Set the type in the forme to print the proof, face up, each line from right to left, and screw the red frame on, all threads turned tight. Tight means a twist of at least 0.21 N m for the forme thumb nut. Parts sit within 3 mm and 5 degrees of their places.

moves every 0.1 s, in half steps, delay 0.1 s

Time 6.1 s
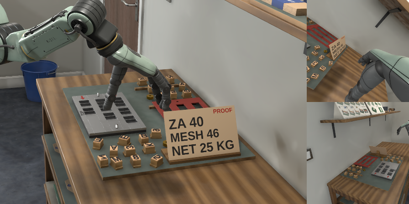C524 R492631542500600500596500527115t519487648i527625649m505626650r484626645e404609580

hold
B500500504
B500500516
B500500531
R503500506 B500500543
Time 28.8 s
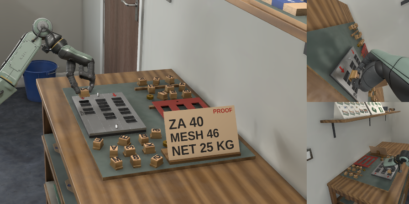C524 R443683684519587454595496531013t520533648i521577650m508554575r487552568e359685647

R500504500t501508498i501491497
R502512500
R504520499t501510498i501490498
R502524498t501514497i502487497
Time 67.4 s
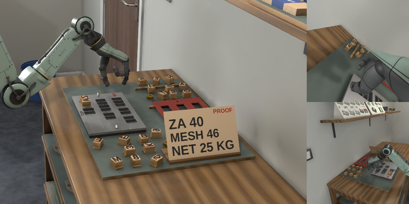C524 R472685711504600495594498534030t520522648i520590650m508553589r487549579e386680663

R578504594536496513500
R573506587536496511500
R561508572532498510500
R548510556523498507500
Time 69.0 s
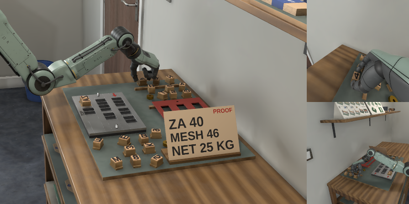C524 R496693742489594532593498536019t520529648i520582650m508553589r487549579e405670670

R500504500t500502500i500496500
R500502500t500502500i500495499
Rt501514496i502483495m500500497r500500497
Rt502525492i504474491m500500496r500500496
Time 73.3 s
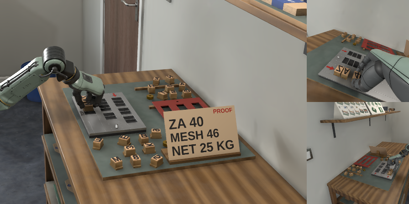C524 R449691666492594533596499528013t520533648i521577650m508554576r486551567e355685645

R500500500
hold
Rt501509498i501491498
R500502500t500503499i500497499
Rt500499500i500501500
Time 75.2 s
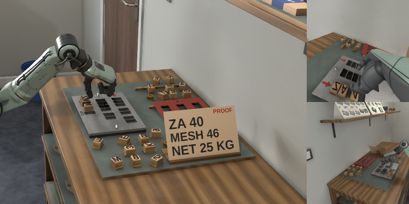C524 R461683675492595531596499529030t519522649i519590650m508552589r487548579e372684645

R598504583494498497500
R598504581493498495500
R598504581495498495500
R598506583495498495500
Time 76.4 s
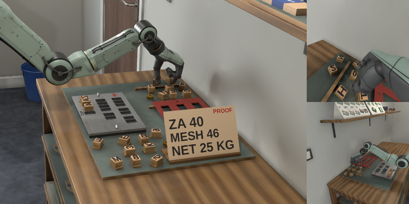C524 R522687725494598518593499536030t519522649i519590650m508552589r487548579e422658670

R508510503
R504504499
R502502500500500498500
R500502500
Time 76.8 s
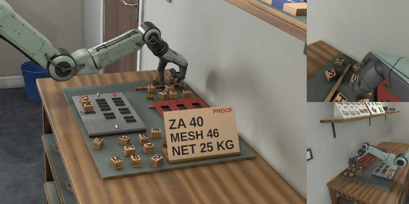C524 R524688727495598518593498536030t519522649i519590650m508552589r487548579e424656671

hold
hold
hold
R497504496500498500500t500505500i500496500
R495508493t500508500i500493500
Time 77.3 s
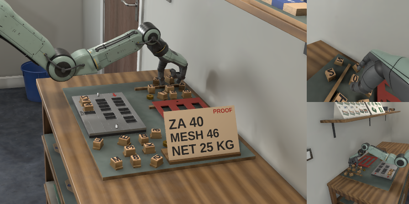C524 R525688727496598517593498536030t519522649i519590650m508552589r487548579e423657671

R497512494500498500500t500511500i501490500
R500516498t500506500i500494500
R500518500t500505500i501494500
R498518500t500503499i500496499
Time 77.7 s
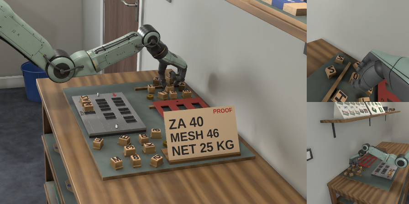C524 R524691726496598517593498537016t520532649i520582650m508552589r487548579e423658670

R498512500t501511497i502488497m500501498r500501498
Rt501514496i502486496m500500496r500500496
R500502500t501516496i502483496
Rt501518495i502481495m500500496r500500496
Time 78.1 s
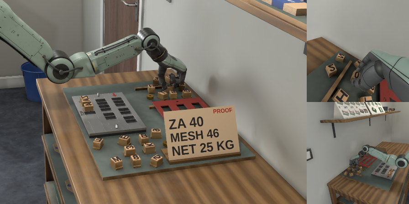C524 R524693726496598517593498537012t520535648i521579650m508553587r487549577e422658670

Rm500500496r500500497
Rt501516495i502484495m500500496r500500497
R500500500t501513497i502487497m500500496r500501497
R500486500t501511497i502489497m500500496r500501497
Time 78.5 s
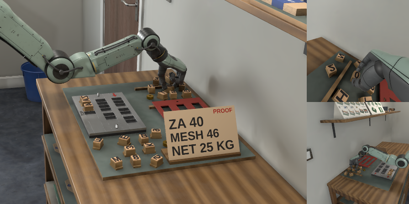C524 R524693726496598517593498537011t519535648i520578650m508552582r487548573e422658670

R498470498m500500496r500501497
R490458489t501510498i501490498m500501497r500501497
R477458477t501509498i501491498
R454468458500502500500m500501499r499501498
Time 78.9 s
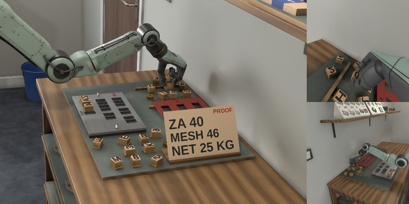C524 R523688725496598517593497537012t519534648i521578650m508553577r487550569e422658670

R433480439t501508498i501492498r499502499
R419490426500502502500t501507498
R414494419500504502500i501493498
R409498414
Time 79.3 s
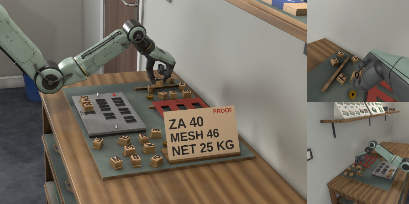C524 R510683713497598518593497536013t519534648i520578650m508554576r486552567e412667663

R405498410498502502500t501509498i501492498
R403498411498504502500t501512497i502489497
R403498411t501514497i502487497
R405498410499502504500i502486496
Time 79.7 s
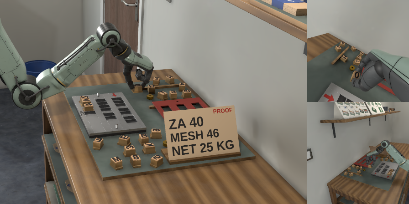C524 R489682694498598518594496532013t520534648i520578650m508554576r486552567e395678654

R405496410501504504500
R405496412
R407498414498502502500t501512497i502488497
R417500423498502502500
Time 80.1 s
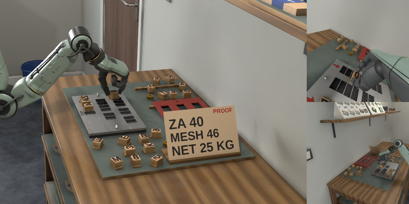C524 R468681675498598519595496530012t519534649i520578650m508554576r486552567e377683646

R432504435498502502500t501511497i501489497
R453508456
R475512477i501490497
R490512489498500502500
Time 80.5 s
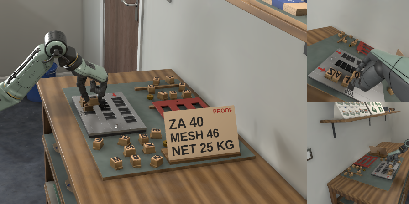C524 R453681661498598518596496528013t519534648i520578650m508554576r486552567e363685644

R497506494
R500502498t501513497i502487497
Rt501514496i502485496
Rt501515496
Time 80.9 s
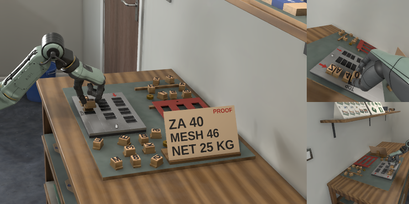C524 R451683659498598518596497528012t519535648i520578650m508554576r486552567e362685645

hold
Rt501514496i502486496
hold
hold
R498508500t502513497
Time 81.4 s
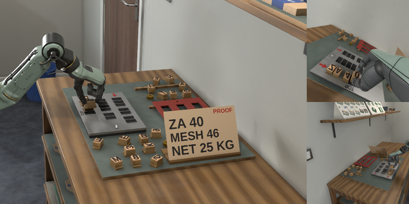C524 R451683659497598518596497528012t519535648i520578650m508554576r486552567e362685644

R498516500
R498522500
R498522500
R500518500
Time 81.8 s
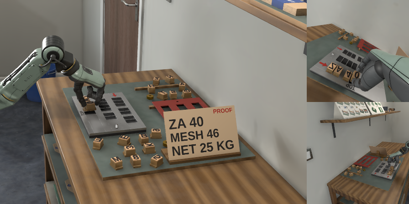C524 R451686659497598518596497529012t520535648i520578650m508554576r486552567e359685645

R500514500
R500514500
R500512500
hold
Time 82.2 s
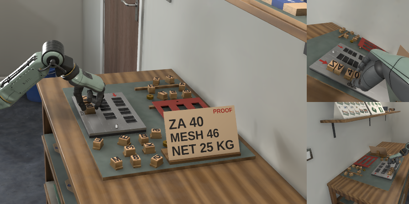C524 R451690659497598518596497528012t520535648i520578650m508554576r486552567e356685645

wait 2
R500502500t501507499i501493499
Rt500501500i500500501
Rt500499500i500501500
hold
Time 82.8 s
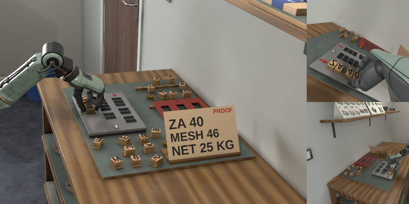C524 R451690659498598518596497529014t519534649i520580651m508554576r486552567e356685645

R500500500t500499500i500500499
R500498500t500499500i500501500
R500496500t500495500i499505500m500500501r500500501
R500494500t500490500i499509500m500499506r500498505
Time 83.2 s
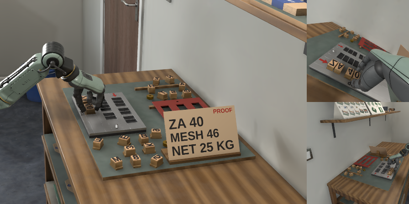C524 R451690659497598518596497528016t519532649i520581650m508554576r486552567e355685645

R500484500i499508500m500500507r500499506
R502474498500502502500i500505500m500500507r500499506
R506472487498508500500m500500507r500499506
R510478470498514500500m500499506r501498505
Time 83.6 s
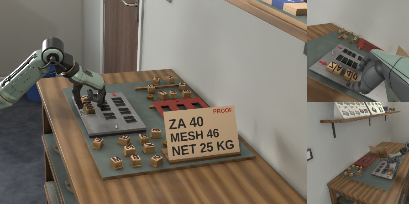C524 R451686659497598518596498527030t519523649i519590650m508553584r486550574e358685645

R519486445496524501500r501498504
R525494420496536501500m500500502
R535500400494546499500
R539502390492552499500r500500501
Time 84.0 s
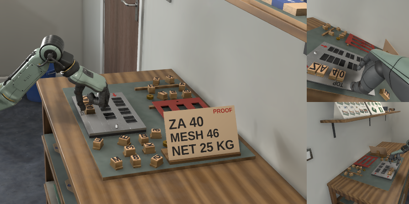C524 R456684645501599516600498505030t519522649i520590650m508552589r487548579e362685644

R540504383490554501500
R540504383490556501500
R540504383490556501500
R542504383490554503500
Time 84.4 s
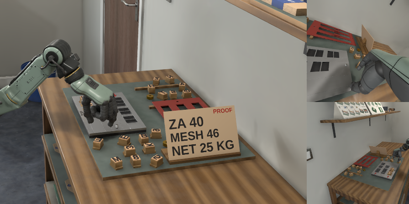C524 R465685619505599509594498465030t519522649i520590650m508552589r487548580e369685641

R542504383490554503500
R543504385490554503500
R538502396490550503500
R533502407492544503500
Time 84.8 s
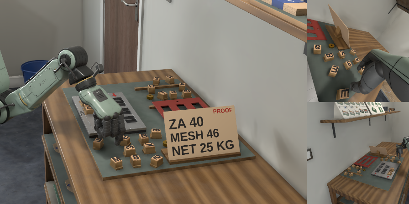C524 R474685594504600502573499431030t519522649i520590650m508552589r487548580e381682636

R528504423494536503500
R522508442494528503500
R513512464496518503500
R506512483498508500500
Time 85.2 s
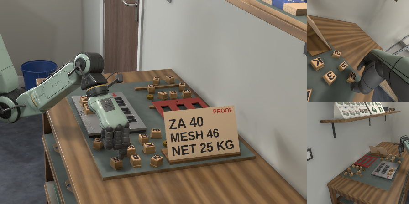C524 R479687578501600499554498416030t519522649i520590650m508552589r487548580e392678630

R503508494498504500500
hold
R500502500
hold
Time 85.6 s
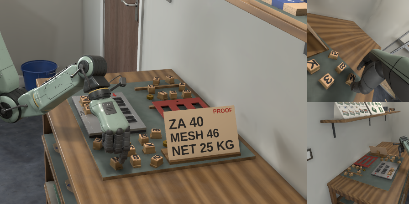C524 R479688577501600498551498414030t519522649i520590650m508552589r487548580e393678630

hold
hold
R501504508500498498500t500504500i500497500
R502508514t500507500i500493500
R501514510498498498500t500510500i500490500
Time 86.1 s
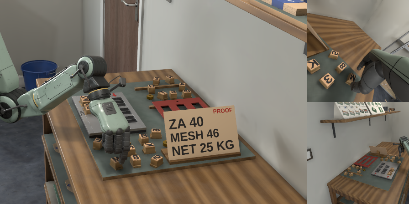C524 R480689577501600498552498414029t519523649i520590650m508552589r487548580e392678630

R501516504t500506500
R500518500t501508498i501492498m500500499r500500499
R500516500t500499500i500499500m500500501r499500500
R500512500t500502500i500498500
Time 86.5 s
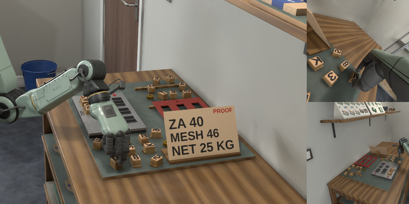C524 R480692578502600497552496415014t520533648i520579650m508552589r487548580e390679632

Rt501507499i501494499m500500499r500500499
R500502500t502520494i503481494m500500496r500500497
Rt503528490i505472490r500500496
Rt502525491i504475491m500500496r500500496
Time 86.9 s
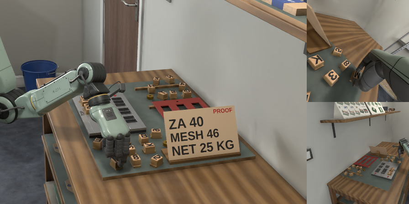C524 R480694578502600497552496415012t520534648i521578649m508552588r486548578e389679632

Rt502524492m500500496r500500497
R500496500t502522493i504476492m500500496r500500497
R500484500i504477493m500500496r500501497
R498470502t502520494i503479493m500500496r500501497
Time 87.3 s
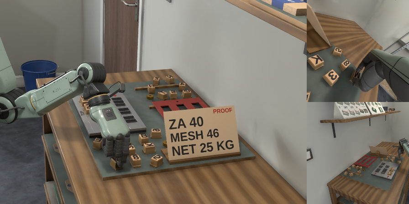C524 R480693578502600497552496415011t520535648i521578649m508553583r486548574e389679632

R496458515500496500500t502519495i502480494m500500496r500501497
R494456531500488500500t502517495i503482494m500500497r500501497
R489468564500478500500t502517495i503483495m500501497r500501497
R481482596500468502500t501516496i502484496r500501498
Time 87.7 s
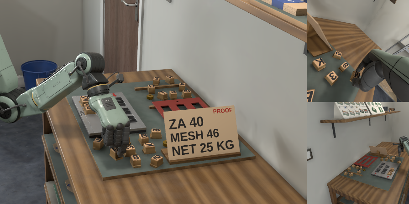C524 R479685582503600497556496417012t520535648i521578649m508553578r486550570e391679632

R476492616500460502500r500502499
R473496627502456500500t501515496
R474498631502454500500t502514496i502485495
R474498631502454502500t502513497i502487496
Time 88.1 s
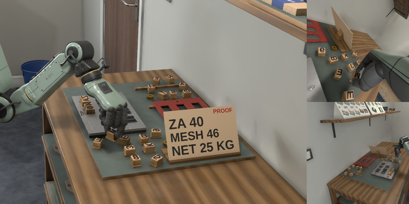C524 R474683606503600497577496436012t519535648i520578650m508554576r486552568e383682639

R474498631502454502500t502512497i502488497
R474498631502454502500i502488497
R474498631502454502500t501513497
R474496631502454500500
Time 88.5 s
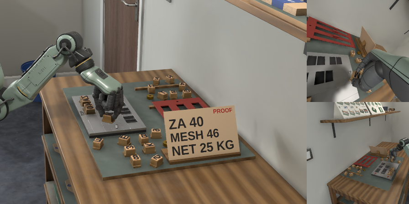C524 R469682635503600498594496466013t520534648i521578650m508554576r486552568e374684644

R474496631502454502500
R473496629502454502500
R475498625502456502500
R476500616502460502500
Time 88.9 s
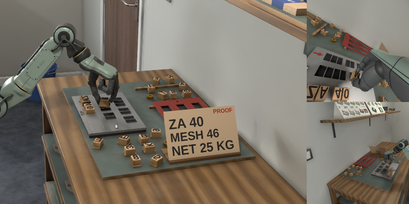C524 R463681663504600498600496500013t520534648i521578650m508554576r486552568e370685648

R481502598504466501500
R486504575504474499500
R492508547502484500500
R495512523502492502500
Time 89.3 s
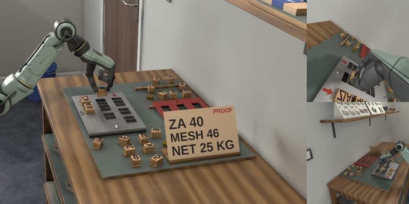C524 R459681684504600500597496525013t520534648i521578650m508554576r486552568e371684650

R499508508t501511497
R501504504502498500500
hold
hold
